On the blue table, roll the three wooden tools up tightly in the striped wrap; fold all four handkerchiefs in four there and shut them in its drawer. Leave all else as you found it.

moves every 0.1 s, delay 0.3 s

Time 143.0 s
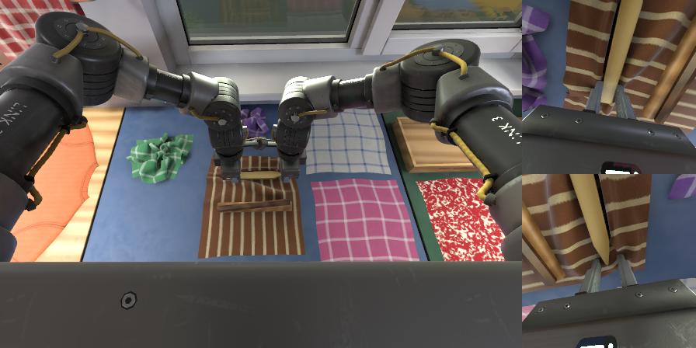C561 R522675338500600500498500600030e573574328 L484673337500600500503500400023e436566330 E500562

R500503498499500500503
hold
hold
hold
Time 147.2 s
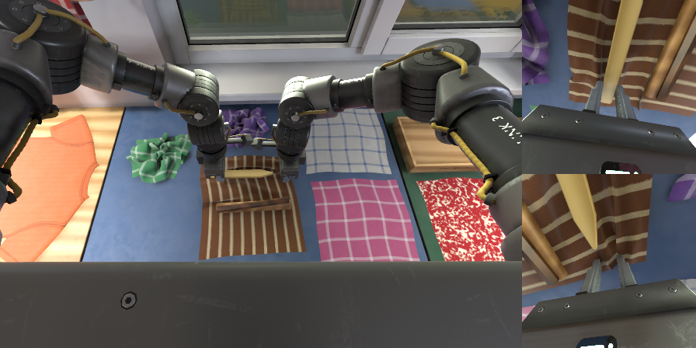C561 R522674338500600500497499600028e574574328 L475667335500600500503500400023e426560330 E500562

L499498500
L499498500
L499497500
L498496500
L498496499
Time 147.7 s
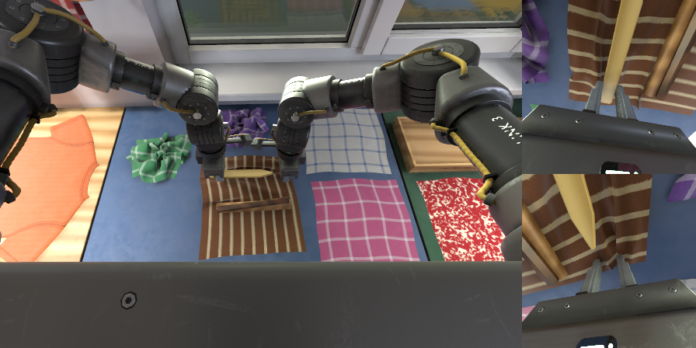C561 R522674339500600501497499600028e573574328 L474666335500600500503500400023e426560330 E500562

L498496500
L499496500
L499495500
L498495499
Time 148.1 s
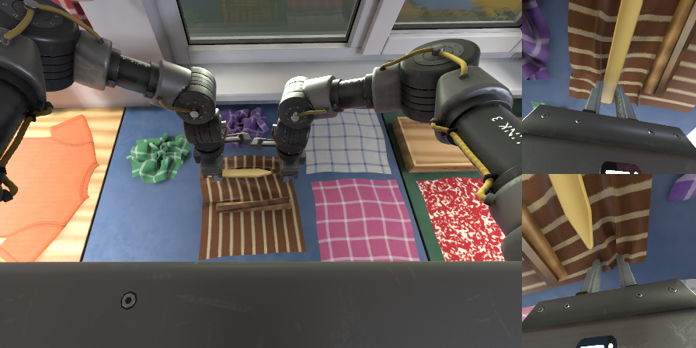C561 R522674339500600501497499600028e573574328 L473665334500600500503500400023e425559330 E500562

L498496500
L498497500
L499497501
L499497501
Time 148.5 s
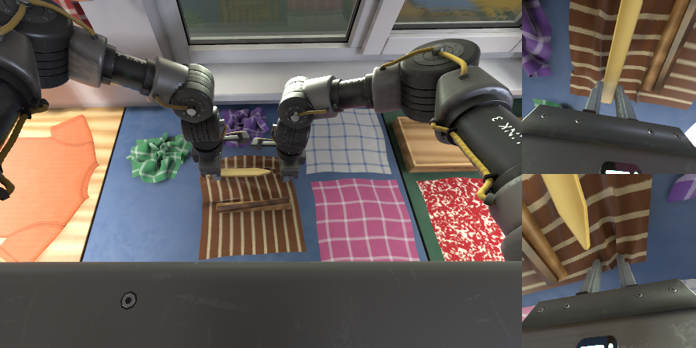C561 R522674339500600501497499600028e573574328 L473663334500600500502500400023e424557330 E500562

hold
L500500500
hold
hold
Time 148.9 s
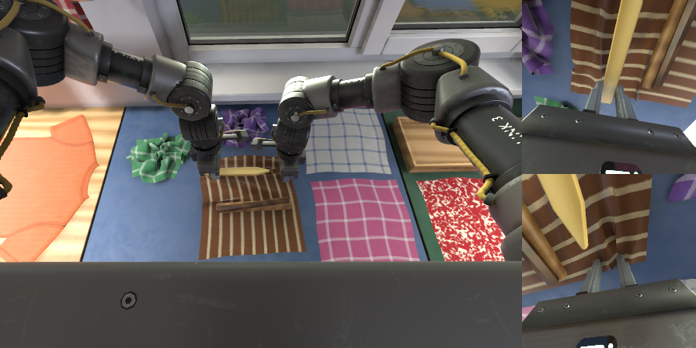C561 R522674339500600501497499600028e573574328 L472662334500600500502500400023e423556330 E500562

hold
hold
L501501501
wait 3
R503504500 L500500501
R503503501
R504502502
R506502503
R507502504
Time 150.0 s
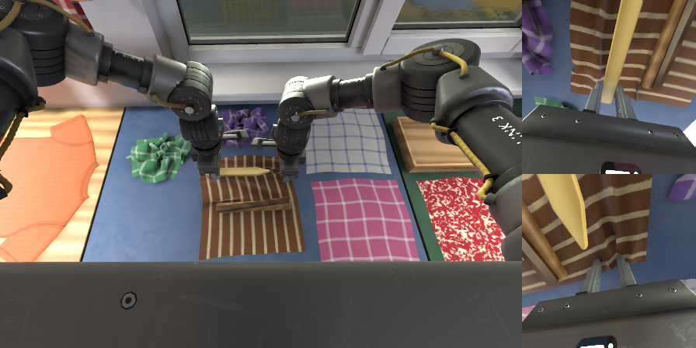C561 R522674339500600501497499600028e574574328 L472662334500600500503500400023e423556330 E500562

R508502505
R509502505
R510502506
R510502506
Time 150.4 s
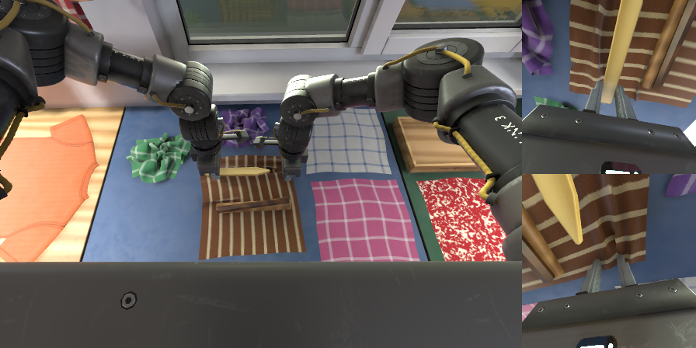C561 R524674340500600500497500600028e574574328 L472662334500600500503500400023e423556330 E500562

R508502505
R506502503 L499500500
R505502502 L497499498
R504499502 L493498496
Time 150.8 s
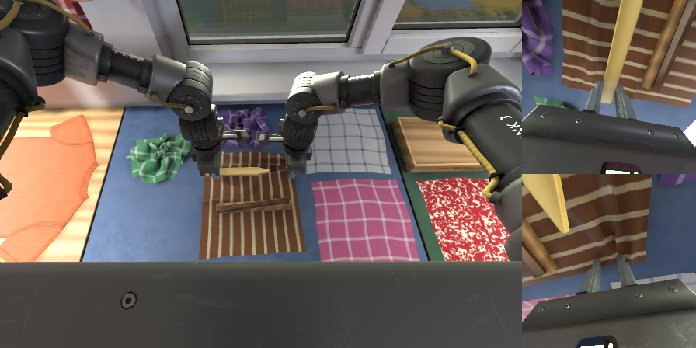C561 R527674342500600500497500600028e577573328 L472662334500600500503500400023e423556330 E500562

R503495501 L490497495
R501489500 L488497493
R500485499500500500504 L486496491
R499483497 L484496490
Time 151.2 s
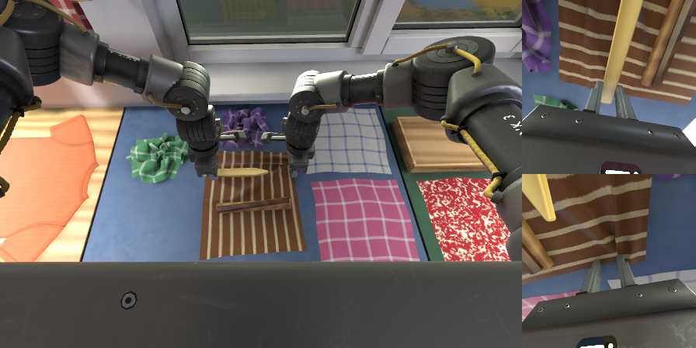C561 R528674342500600500497500600028e578573328 L470661333500600500503500400023e422556329 E500562

R497483494500500501507 L483495490
R496482491500500502500e505487502 L483496490e485493496
R495482487500499502500 L484496491
R494481485500499502500 L485496491
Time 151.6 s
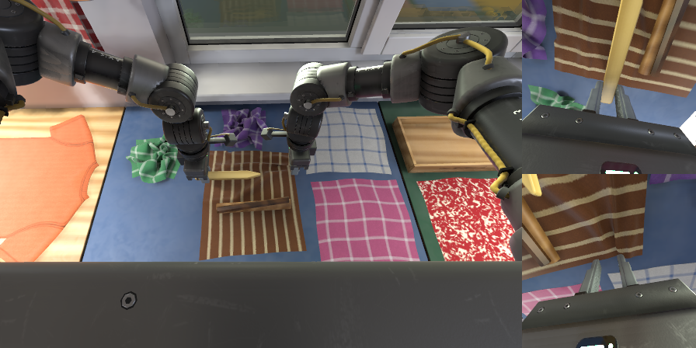C561 R528668342500600500498500600035e579570328 L465660329500600500503500400023e416555328 E500562

R494483484500499502505 L487496492
R494486486500499502500 L489497493
R496490489499499502500 L492498495
R498494494 L495499497
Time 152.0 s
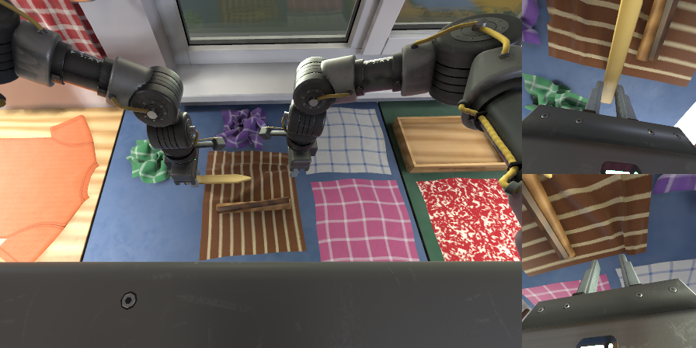C561 R526661337497600500497500600040e581566329 L458658326500600500503500400023e410553326 E500562

hold
hold
R500500500
hold
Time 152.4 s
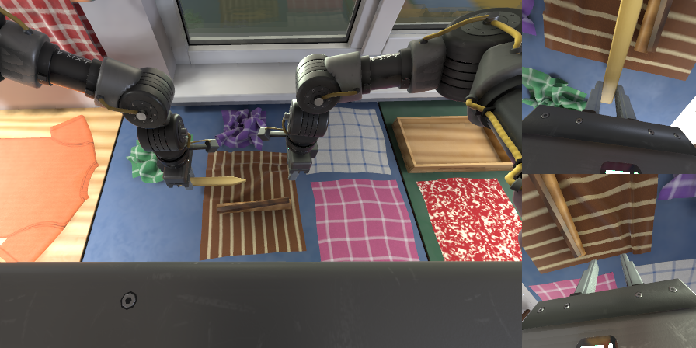C561 R524658333495600500496500600040e583564329 L456658324500600500503500400023e406552325 E500562

hold
hold
L500499499
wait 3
R492500494
R484500487500500499500
R476501480500499498500
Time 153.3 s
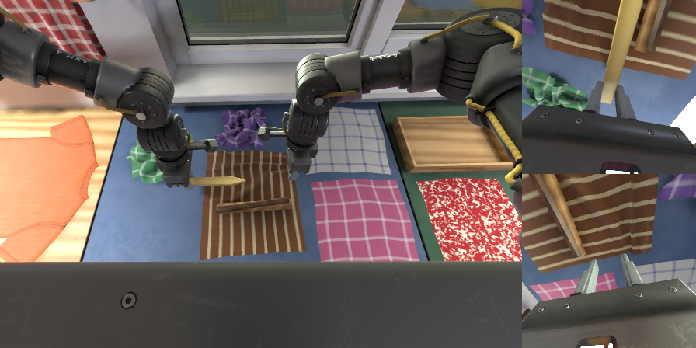C561 R524658333495600500496500600040e583564329 L456657324500600500503500400023e406552325 E500562

R473501478
R471501476500499498500e464499502
R471500476501499498500e460490502
R472500477501499498500e460492500
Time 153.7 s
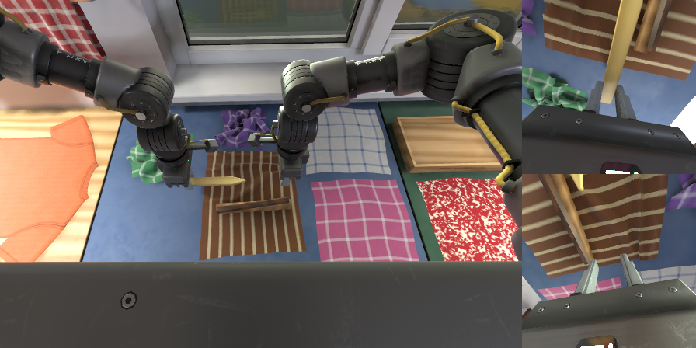C561 R518658328496600500495500600040e577565329 L456657324500600500503500400023e406552325 E500562

R474501479500499498500e465497498
R479502483e474503497
R483502487
R487505491
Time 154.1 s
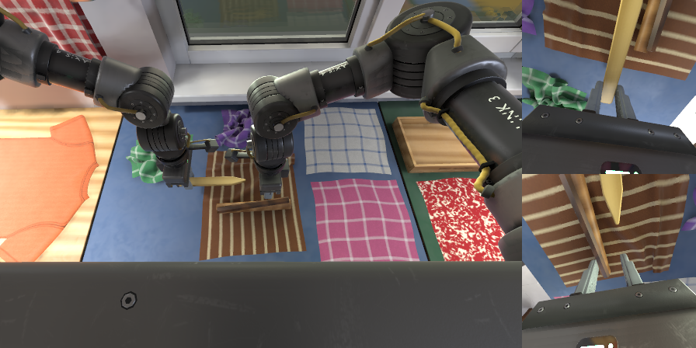C561 R507658319499600500494500600040e562563330 L456657324500600500503500400023e406552325 E500562

R490510493
R493515496
R495516497
R498517498
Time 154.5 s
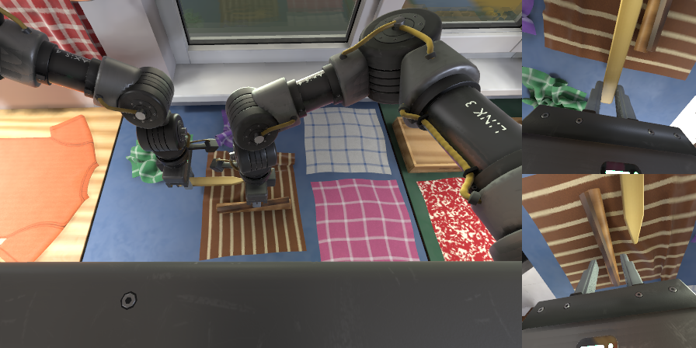C561 R500659314500600500494500600040e553564329 L456657324500600500503500400023e406552325 E500562

R500515500
R501516500
R500515500
R500514500
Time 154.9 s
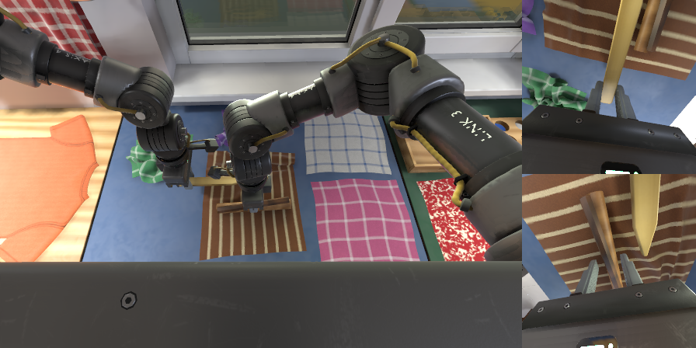C561 R498666313500600500494500600040e551569327 L456657324500600500503500400023e406552325 E500562

R500512500
R500510500
R500507500
hold
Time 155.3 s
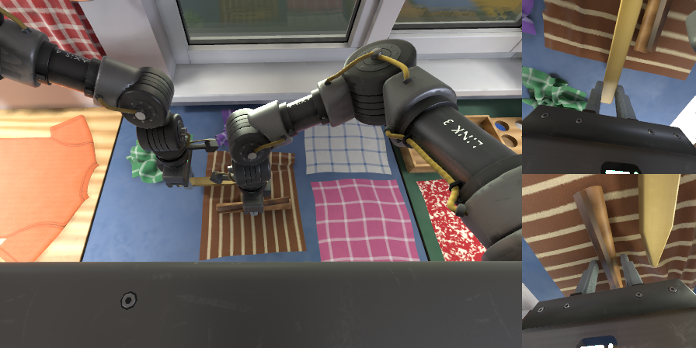C561 R498672313500600500493500600040e551574326 L456657324500600500503500400023e406552325 E500562

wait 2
R500500499500500500497
hold
R500500500500500500497
R500500500500500500497
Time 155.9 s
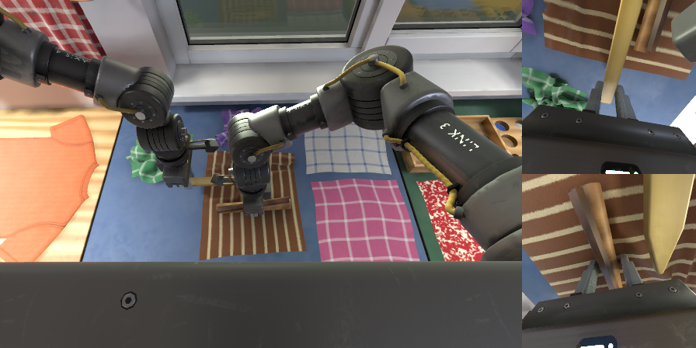C561 R498674313500600500493500600040e550576325 L456657324500600500503500400023e406552325 E500562

hold
R500500500500500500497
hold
R500500500500500500497
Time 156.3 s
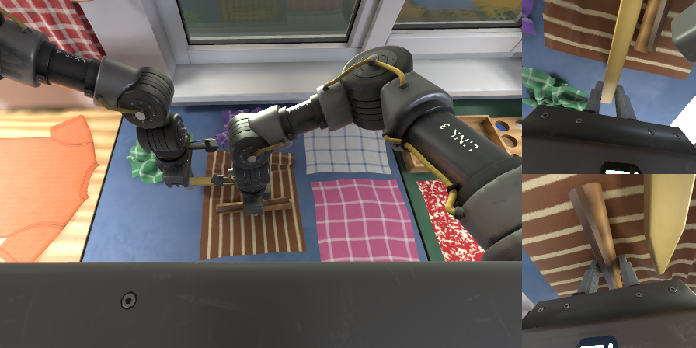C561 R498674313500600500494500600034e550576325 L456657324500600500503500400023e406552325 E500562

hold
R500499500500500500497
hold
R500500500500500500497
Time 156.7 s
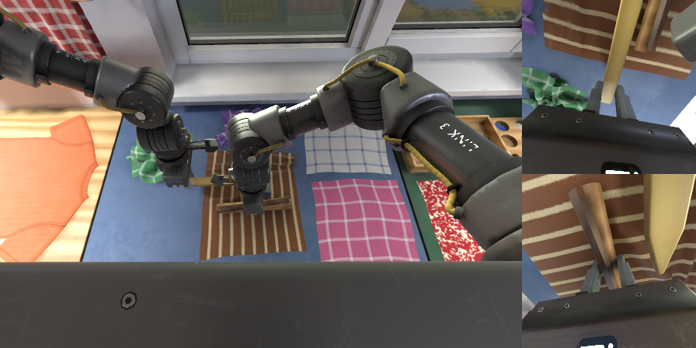C561 R498674313500600500494500600028e550576325 L456657324500600500503500400023e406552325 E500562

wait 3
R500497500
R500495501
R500494502
R500495503
R500497505
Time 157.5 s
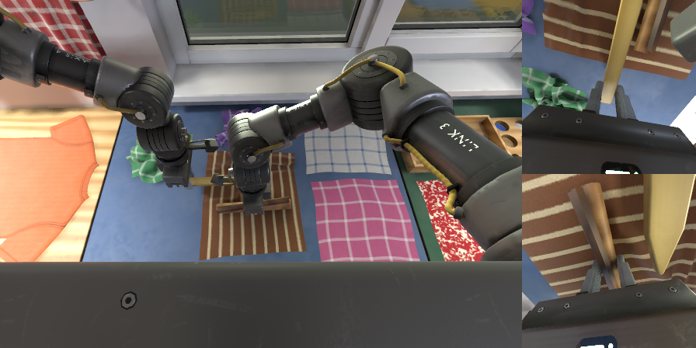C561 R498674313500600500494500600027e550576325 L456657324500600500503500400023e406552325 E500562

R500498507
R499499509
R499499510
R499499512
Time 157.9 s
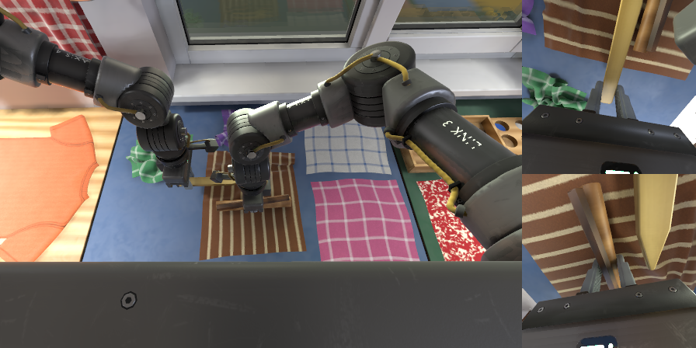C561 R498672314500600500493500600027e551574326 L456657324500600500503500400023e406552325 E500562

R499499513501501500500
R499499513e498495501
R499499511e498494501
R499499509
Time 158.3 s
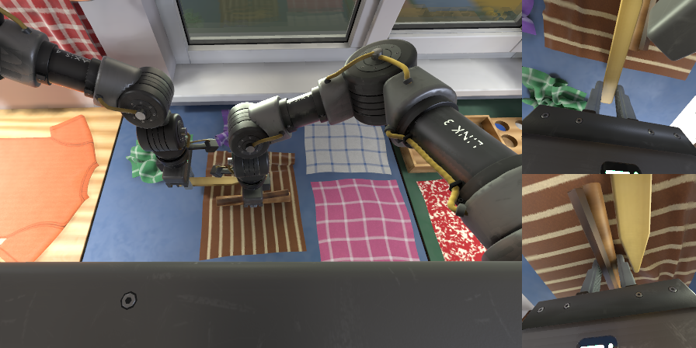C561 R498672318500600500493500600027e551574326 L456657324500600500503500400023e406552325 E500562

R499500507
R499501505
R500502503
R500504502
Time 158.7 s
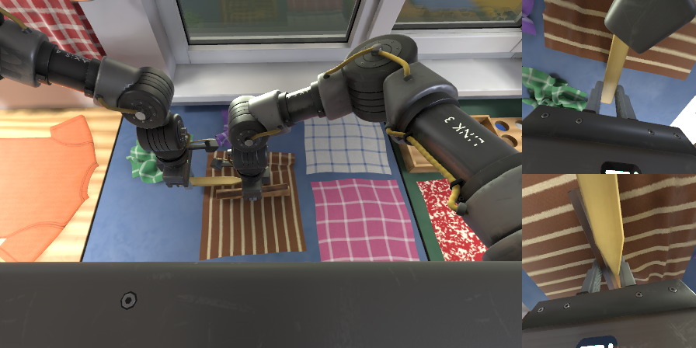C561 R498672323500600500494500600027e550572326 L456657324500600500503500400023e406552325 E500562

R500505501
R500504501
R500503501500500500510
hold
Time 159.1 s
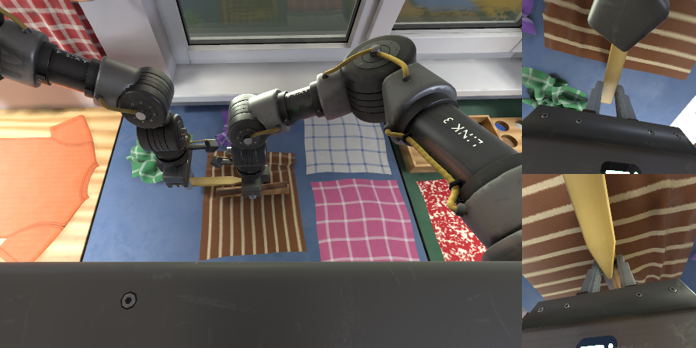C561 R497673324500600500494500600027e550573326 L456657324500600500503500400023e406552325 E500562

hold
hold
hold
hold
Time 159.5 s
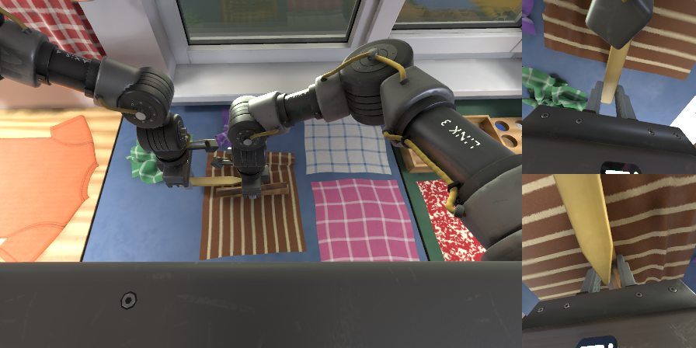C561 R497674325500600500494500600031e549574326 L456657324500600500503500400023e406552325 E500562

hold
R501498499500499500500
R501495498500498500500
R500492498500496500500
R500490498500495500500
R500491497500495500500
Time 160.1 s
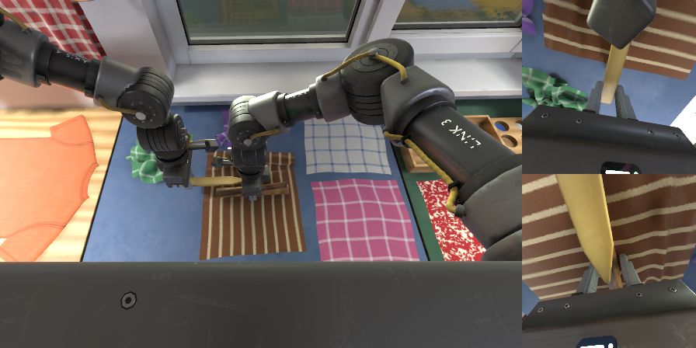C561 R498674324500600500494500600037e550573326 L456657324500600500503500400023e406552325 E500562

R500492497500495500500
hold
hold
hold
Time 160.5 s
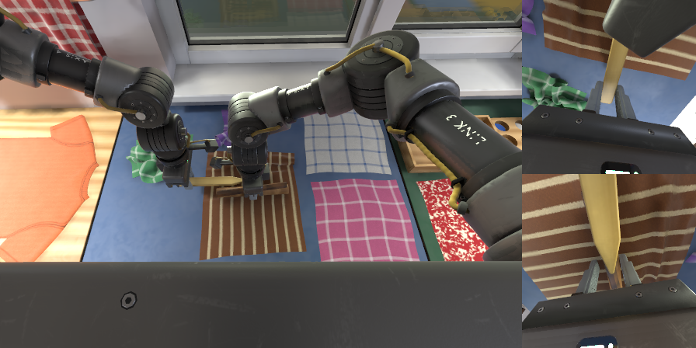C561 R498670324500600500487500599037e550571327 L456657324500600500503500400023e406552325 E500562

R500500501500500500497
R500499501500499500500
R500499501
R500499501500499500500
R500500501500499500497
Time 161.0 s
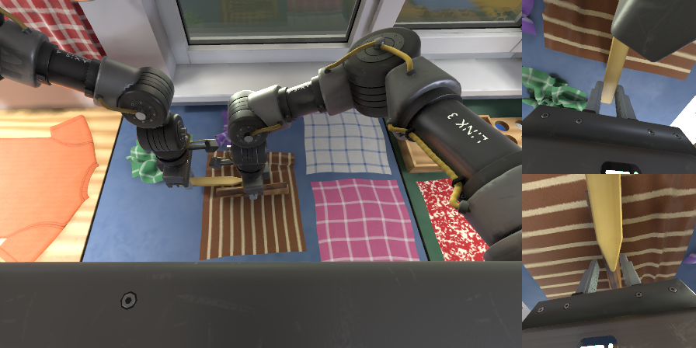C561 R497669324500600500485500599037e550570327 L456657324500600500503500400023e406552325 E500562

hold
R501500499500500500496
hold
R500500500500500500497
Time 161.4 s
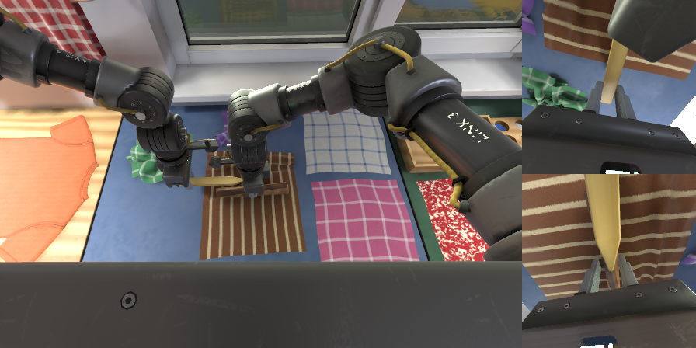C561 R497669324500600500484500599031e550570327 L456657324500600500503500400023e406552325 E500562

hold
R500500500500500500497
hold
R500500500500500500497
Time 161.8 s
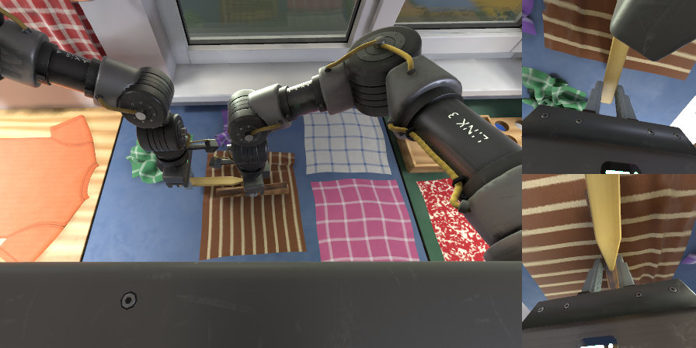C561 R497669324500600500484500599024e550570327 L456657324500600500503500400023e406552325 E500562

R500500500
R500500500500500500497
hold
R500500500500500500497
